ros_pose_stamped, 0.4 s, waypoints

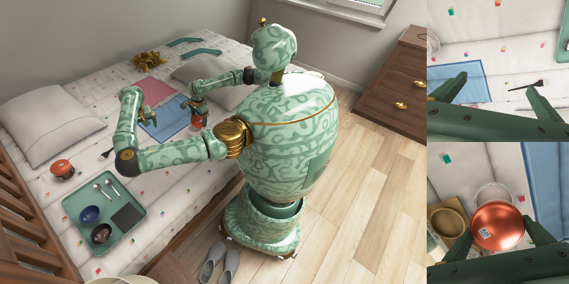R 527 78 108, 0 0 -100, 100 2 0, 88. L 562 381 214, 16 -4 -99, 25 97 0, 110. Base. Camera -158 587 923, 48 -44 -76, -65 -76 2
right_pose: {position: {x: 0.5269, y: 0.0775, z: 0.1077}, orientation: {x: 0.700, y: 0.714, z: -0.002, w: 0.001}}
right_gripper: {position: 0.0885}
left_pose: {position: {x: 0.5620, y: 0.3814, z: 0.2141}, orientation: {x: 0.125, y: 0.988, z: -0.011, w: 0.085}}
left_gripper: {position: 0.1100}
base: {forward: 0.0000, left: 0.0000, turn_left: 0.000}

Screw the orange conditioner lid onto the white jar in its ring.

right_pose: {position: {x: 0.5249, y: 0.0988, z: 0.0902}, orientation: {x: 0.698, y: 0.713, z: 0.047, w: -0.045}}
right_gripper: {position: 0.0646}
left_pose: {position: {x: 0.5620, y: 0.3812, z: 0.2141}, orientation: {x: 0.126, y: 0.988, z: -0.011, w: 0.085}}
